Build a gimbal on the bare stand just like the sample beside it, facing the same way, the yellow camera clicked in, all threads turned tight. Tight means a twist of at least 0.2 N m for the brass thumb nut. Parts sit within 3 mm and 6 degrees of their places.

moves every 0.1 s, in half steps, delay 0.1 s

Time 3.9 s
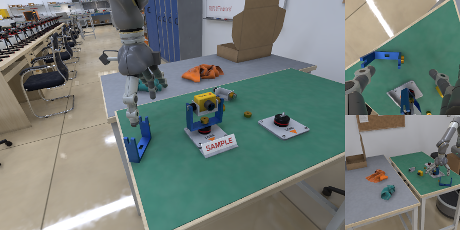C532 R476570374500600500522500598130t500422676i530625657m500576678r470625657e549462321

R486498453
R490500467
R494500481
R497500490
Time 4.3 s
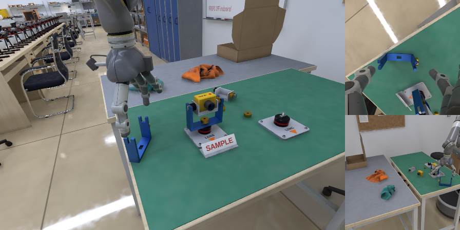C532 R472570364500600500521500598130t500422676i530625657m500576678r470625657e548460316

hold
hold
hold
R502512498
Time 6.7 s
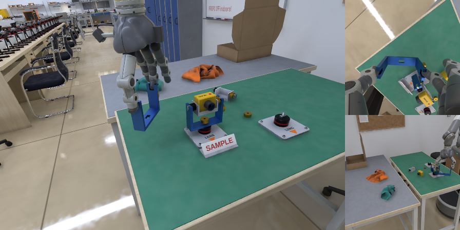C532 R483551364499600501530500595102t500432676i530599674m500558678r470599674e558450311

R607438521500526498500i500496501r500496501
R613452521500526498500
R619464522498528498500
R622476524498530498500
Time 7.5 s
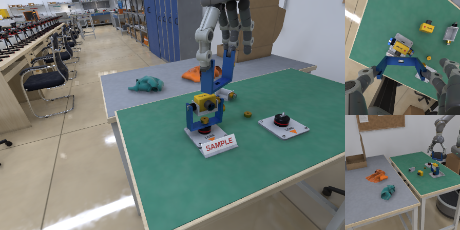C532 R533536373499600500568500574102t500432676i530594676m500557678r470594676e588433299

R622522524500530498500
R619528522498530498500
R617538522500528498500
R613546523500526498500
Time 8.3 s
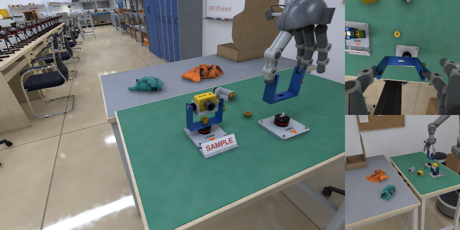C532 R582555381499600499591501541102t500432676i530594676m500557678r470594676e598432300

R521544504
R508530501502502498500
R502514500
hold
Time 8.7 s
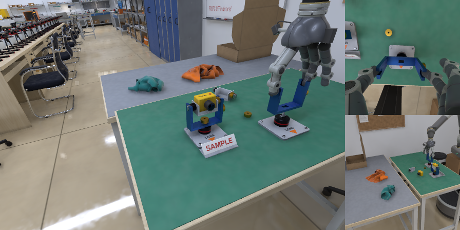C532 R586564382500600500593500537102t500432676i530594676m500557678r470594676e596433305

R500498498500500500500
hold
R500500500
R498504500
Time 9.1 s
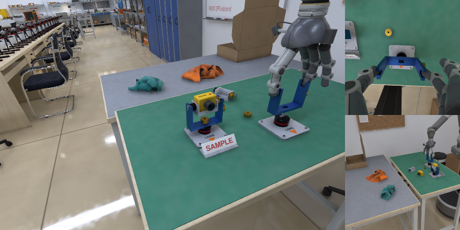C532 R586564382500600500593500537102t500432676i530594676m500557678r470594676e596433305

R498508500500500498500
R498510500
R498510500500498498500
R500510498
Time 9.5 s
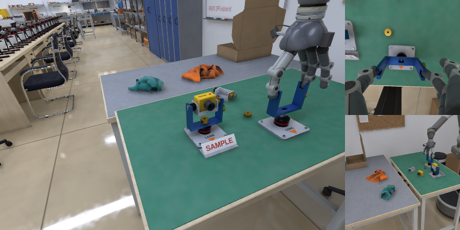C532 R585566382501600499593499537102t500432676i530594676m500557678r470594676e595434306

R500512498
R500512500
R500510500
R500510500
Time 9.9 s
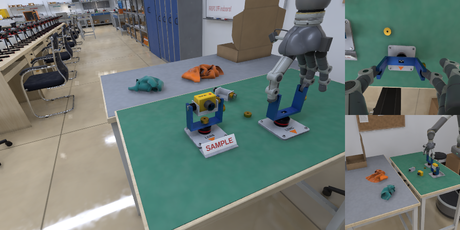C532 R585568381502600499592499538102t500432676i530594676m500557678r470594676e594435308

R500510500
R500510500
R500510500
hold
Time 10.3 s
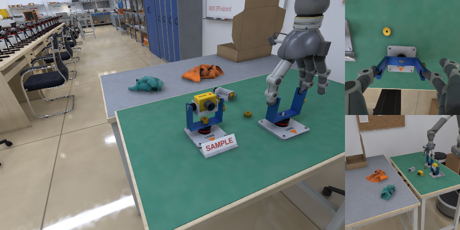C532 R585571382502600499592499538102t500432676i530594676m500557678r470594676e593435309

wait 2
Rt500509501m500486500
Rt500501500m500499500
Rt500499500m500501500
Rt500497500m500502500
Rt500496500m500503500
Rt500491501i500507497m500510500r500507497
Rt500489500i500515492m500517500r500515492
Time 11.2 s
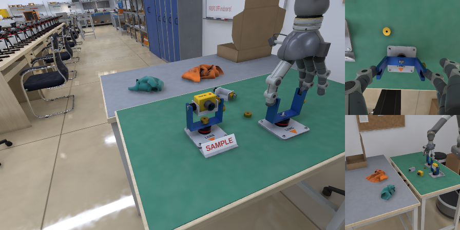C532 R585571382502600500592499538108t500429676i530594676m500561678r470594676e593435310

Rt500493500i500522488m500513500r500522488
R500496500t500498500i500517489m500506500r500517489
R500484500t500502500i500513490r500513490
R496472502500498500500i500510492m500496500r500510492
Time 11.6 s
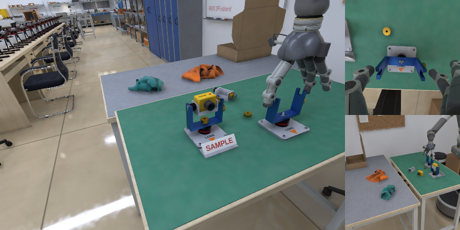C532 R585571382501600499592499538132t500420676i530615665m500575678r470615665e593435310

R481468512500484500500t500509500m500488500
R463476529500468500500t500510499m500488500
R446514541500456500500t500510499m500488500
R435554548498448502500t500507499m500488500e452536566
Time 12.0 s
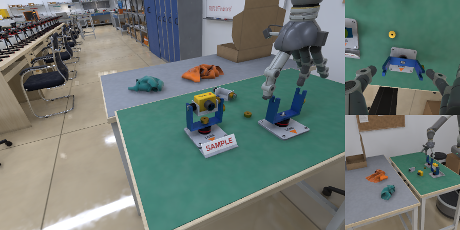C532 R583566384501600500589499546119t500425677i530625657m500568678r470625657e593435308

R437572548498448502500t500506500m500488500
R445570543500454502500t500507500m500488500
R459558531502464504500t500509500m500488500
R470548522502474504500t500510500m500488500
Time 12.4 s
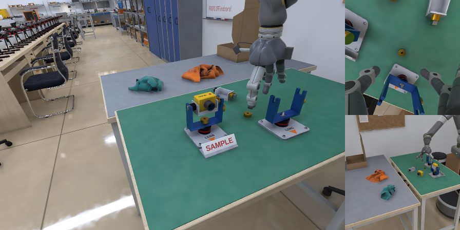C532 R568578395501600499562500578093t500435676i530625657m500552678r470625657e584444324

R481536512502486502500t500510500m500488500
R493524507502494502500t500509500m500488500
R498512502t500509500m500495500
Rt500511500m500495500
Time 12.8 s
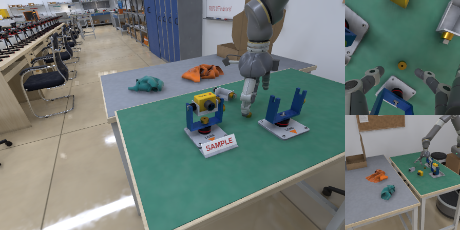C532 R563587398500600500551500586069t500445676i530625657m500538678r470625657e581449330

Rt500512500m500496500
Rt500512500
Rt500512500
Rt500504499i500499501m500493498r500499501
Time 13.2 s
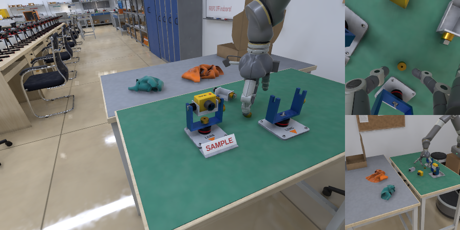C532 R563587398500600500551500586051t500458676i530625657m500532678r470625657e581449330

Rt500511497i500496503m500480494r500496503
Rt500503499i500500499m500497499r500500499
R502508498t500502501i500502498m500507502r500502498
R502520498
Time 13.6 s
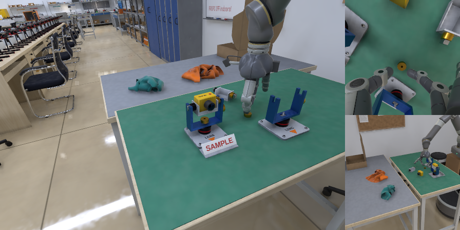C532 R563587398499600500551500586029t500467674i530622659m500519675r470622659e581449330

R500528500
R500530500t500503500m500496500
R500524500t500512500m500488500
R500518498t500512500
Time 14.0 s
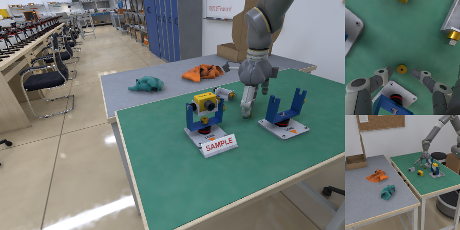C532 R564593398500600500551500586040t500466676i530625656m500530678r470625656e580451333

R500508500t500512500m500490500
Rt500501500m500499500
Rt500502498i500497502m500494497r500497502
R500502500500500498500t500506497i500493506m500489495r500493506
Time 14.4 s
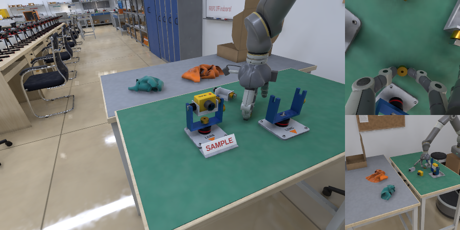C532 R564595398499600500551500586023t500475677i530625656m500522679r470625656e580452334

R500502500t500508497i500493506m500486495r500493506
R500502500500500500500i500492506m500488496r500492506
Rt500508497i500492506m500487496r500492506
R500498500i500492506m500488496r500492506
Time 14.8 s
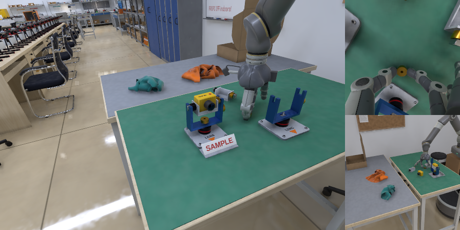C532 R564595398500600500551500586022t500475676i530618663m500520677r470618663e579452334

R500482500i500492505r500492505
R502460500500498500500i500492505r500492505
R504426498500494500500i500492505r500492505
R505398495500484500500i500492505r500492505
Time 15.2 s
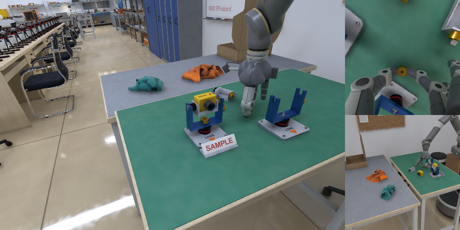C532 R564592398500600500551500586021t500475675i530609669m500520678r470609669e581450332

R515382488500464500500i500492504r500492504
R524384483500442500500
R531418476498424498500i500495502r500495502
R535456474498412498500
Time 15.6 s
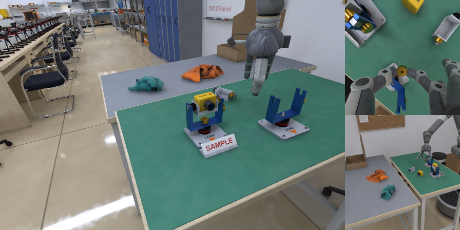C532 R567567396499600501526499596021t500475675i530598675m500520678r470598675e590440318

R537490471498406498500
R541514469498404500500
R541534469498402500500
R539550471500402500500
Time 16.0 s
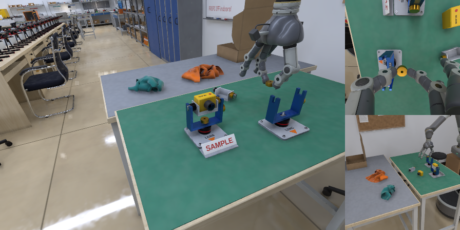C532 R575563389500600500457500591021t500475675i530596676m500520678r470596676e597436312

R535558472500410500500
R531556476500426498500
R522546483500446498500
R513536488500466500500
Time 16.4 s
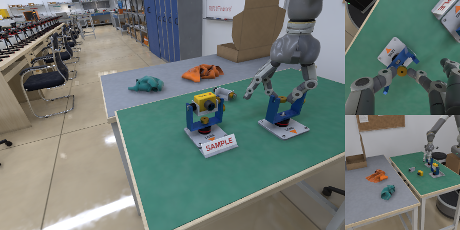C532 R582573383500600500413500549021t500475675i530596676m500520678r470596676e601436315

R507522493500482500500
R504508498
hold
hold
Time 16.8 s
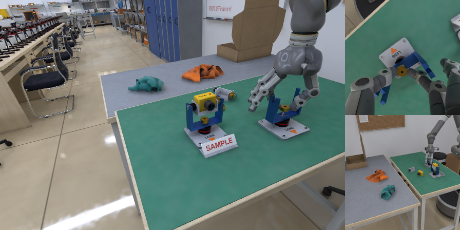C532 R584580381500600500404500528021t500475675i530596676m500520678r470596676e601438318

R500500500
R500506500
R500510502
R500510502
R500510500
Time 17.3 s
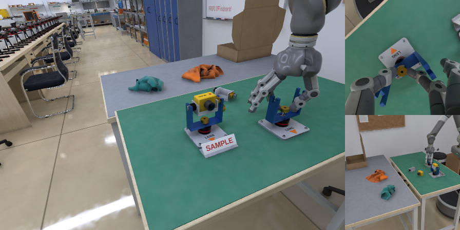C532 R584581381500600500404500528021t500475675i530596676m500520678r470596676e601438319

R500510498
R500506500
hold
R500500500
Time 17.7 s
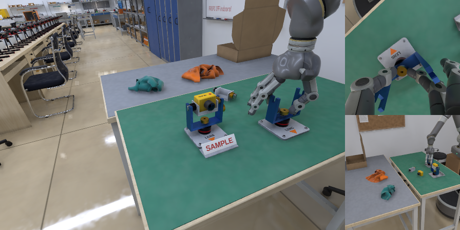C532 R584584381500600500404500528022t500475675i530596676m500520678r470596676e601439320

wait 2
R500500500500498500500t500512496m500481493
R500500498500504500500t500514495m500478491
R500500498500544500500
R500500500500586500500i500499501m500480492r500499501
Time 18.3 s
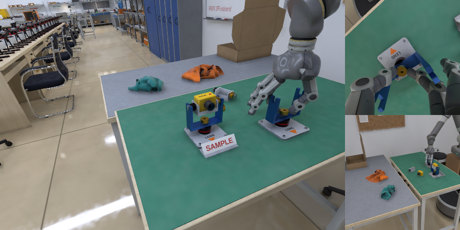C532 R584584381500600500404500528021t500475675i530596676m500520678r470596676e601439320

R500500500500604500500t500513496
R500500500500610500500
R500500500500612500500
R500500500500612500500m500481493
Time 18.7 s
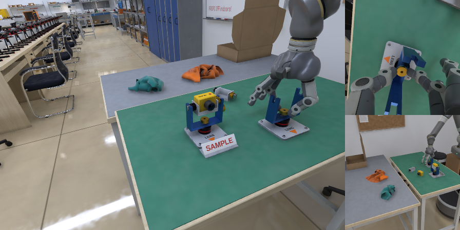C532 R585584382500600500449500586021t500475675i530595676m500520677r470595676e597439319

R500500500500610500500
R500500500500610500500t500512496m500482493
R500500500500588500500t500506498m500491497
R500500500500546500500t500499500m500499500
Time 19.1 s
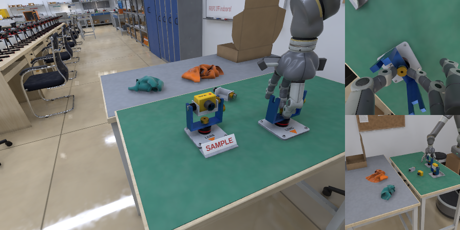C532 R585584381500600500531500595021t500475675i530595677m500520678r470595677e592439318

R500500500500490500500t500498500m500501500
R500500500500432500500t500497500m500502500
R498502500500398500500t500497500m500502500
R498500500500388500500t500498500
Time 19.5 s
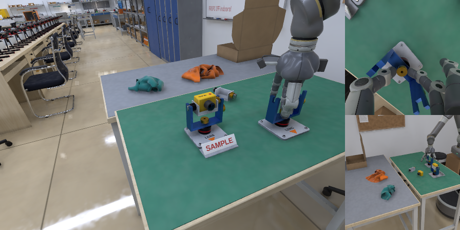C532 R585584381500600500528500596025t500473676i530595677m500522678r470595677e592439318

R500500500500388500500t500500499
R500500500500390500500t500501500i500509496m500503500r500509496e517498504
R500500500500390500500t500500501i500517491r500517491
R498500498500392500500t500500501i500521487r500521487
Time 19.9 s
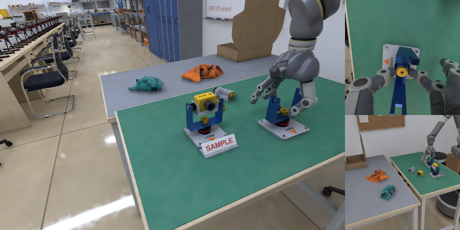C532 R585584381500600500445500584028t500472675i530597676m500524678r470597676e597439319

R500500498500402502500t500503500i500521484m500496500r500521484
R502500500500436502500t500501500m500499500
R502500500500480500500t500507498i500506495m500489497r500506495
R498500500500538500500t500517494i500495504m500476490r500495504
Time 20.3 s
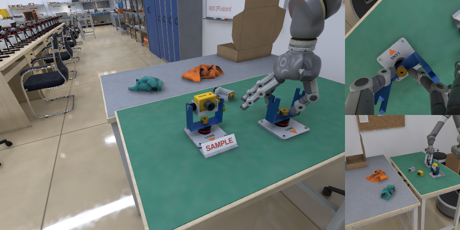C532 R585584381499600500404499529027t500473676i530621660m500523678r470621660e601439320

R498500500500586500500t500525490i500492506m500465483r500492506
R500500500500606500500i500492506m500469485r500492506
R500498500500610500500t500521492i500492506m500471487r500492506
R502498500500612500500t500519493i500492505m500473488r500492505
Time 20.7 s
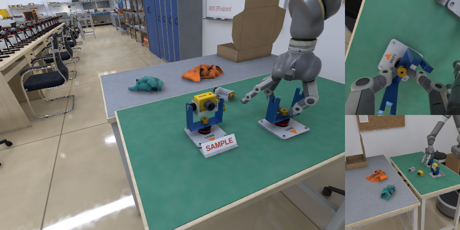C532 R585584381500600500432500573019t500476675i530616664m500519677r470616664e598439320

R502500502500612500500t500518493i500492505m500475489r500492505
R500498500500612500500t500517494i500492505m500476490r500492505
R500498500500610500500t500516494i500492505m500477490r500492505
R500500500500586500500t500508498i500498501m500488496r500498501
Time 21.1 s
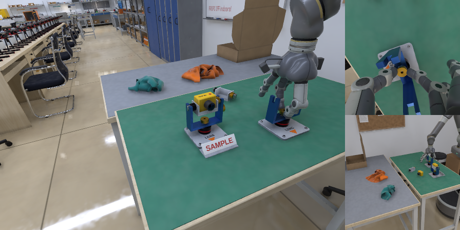C532 R585584381500600500511500599020t500476675i530606670m500520677r470606670e593439318

R500498500500546500500t500500499i500504497m500499500r500504497
R500498500500490500500t500499500m500501500
R500500500500432500500t500498500m500502500
R500500500500398500500t500498500
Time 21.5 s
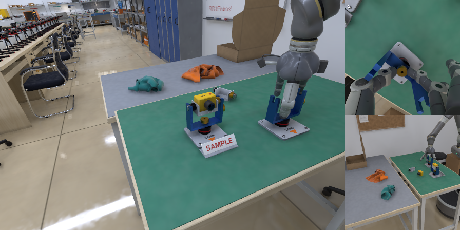C532 R585584381500600500544500590023t500474675i530606670m500521678r470606670e591439318

R500500500500388500500
R500500500500388500500m500501499
R498500500500388500500i500506497m500502500r500506497
R498500500500390500500i500507496m500502500r500507496
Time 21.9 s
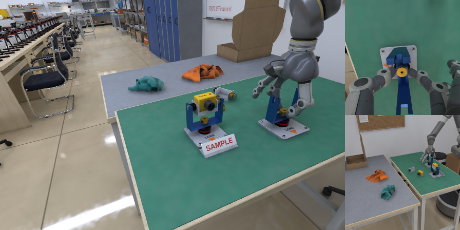C532 R585584381500600500465500593026t500473675i530608669m500523677r470608669e596439319

R500500500500394500500i500508495m500502501r500508495
R500500498500402500500t500503500i500512491m500498501r500512491e513500505
R500500498500436500500i500509493m500496499r500509493
R500500500500480500500t500511497i500501499m500483494r500501499
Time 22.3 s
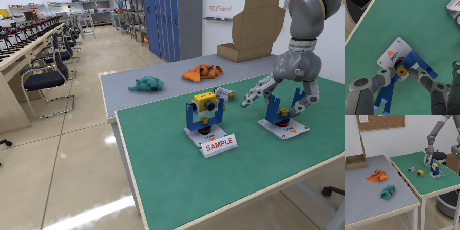C532 R584584381500600500408500538028t500473675i530618663m500524678r470618663e600439320

R500500502500538500500t500520492i500495504m500471487r500495504
R500500502500586500500t500524490i500492506m500467484r500492506
R500500502500606500500t500522491i500492506m500469485r500492506
R502500502500610500500i500492506m500470486r500492506
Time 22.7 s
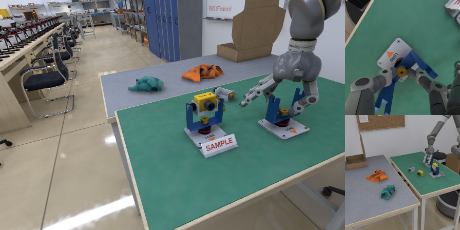C532 R584584381500600500418500557019t500476675i530618663m500519676r470618663e599439320

R502498502500610500500i500492505r500492505
R502498500500612500500t500521492i500492505m500471487r500492505
R502500500500612500500t500520492i500492505m500472487r500492505
R502500500500610500500i500492505r500492505
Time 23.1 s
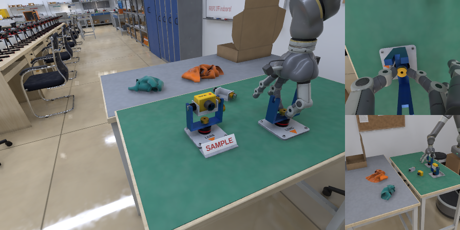C532 R585584382500600500479500598019t500476675i530609669m500519676r470609669e594439319

R502498500500586500500t500510497i500498501m500485495r500498501
R502498500500544500500t500499500i500504497m500499500r500504497
R500500500500490500500t500498500m500501500
R500500500500432500500t500498500m500502500
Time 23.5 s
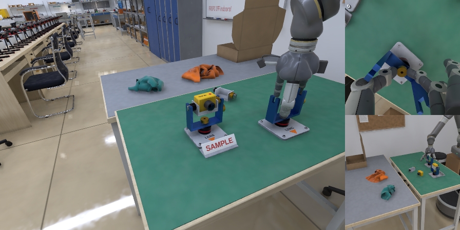C532 R585584382500600500550500587021t500475675i530603672m500520677r470603672e590439318

R500500500500398500500
R500500500500388500500
R498500500500388500500
R498500498500390500500
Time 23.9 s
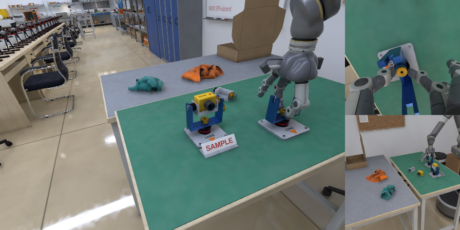C532 R585584382500600500485500599025t500473675i530607670m500522677r470607670e594439319

R498500498500390500500t500500499
R500500500500392500500
R500500500500402500500
R500500500498440500500
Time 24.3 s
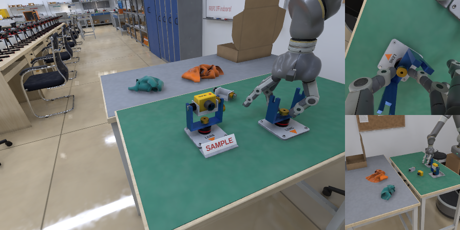C532 R584584381500600500422500562025t500473675i530607670m500522677r470607670e600439320

hold
hold
hold
R500500500500496500500t500502501i500518487m500499501r500518487
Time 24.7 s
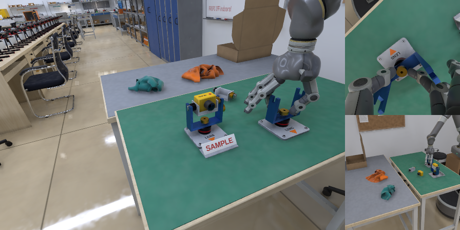C532 R584584381500600500405500530026t500473675i530607670m500522677r470607670e602439321

R500500500500500500500
R500500500500544500500t500498501m500501501
R500500500500588500500t500507498i500501499m500486495r500501499
R500500500500608500500t500519493i500495504m500470487r500495504
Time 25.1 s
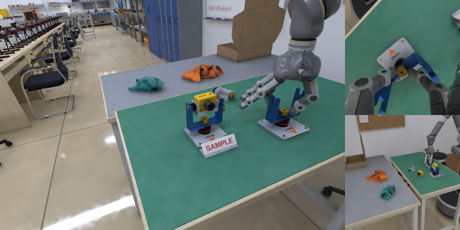C532 R584584381500600500409500542025t500473676i530624658m500522678r470624658e601439321

R502500502500612498500t500525490i500493506m500463481r500493506
R502500500500612498500t500522491i500492506m500468484r500492506e469502490
R502498500500610500500t500520492i500492506m500470486r500492506
R502498500500610500500t500517494i500492506m500473488r500492506
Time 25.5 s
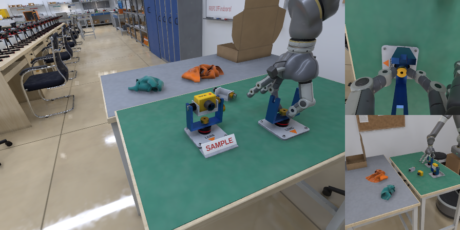C532 R585584382500600500471500596019t500476675i530617663m500519677r470617663e595439319

R502498500500610500500t500516494i500493505m500475489r500493505
R502498500500582500500t500508498i500499501m500488496r500499501
R500498498500540500500t500500499i500504497m500500501r500504497
R500498500500482500500t500499500m500501500
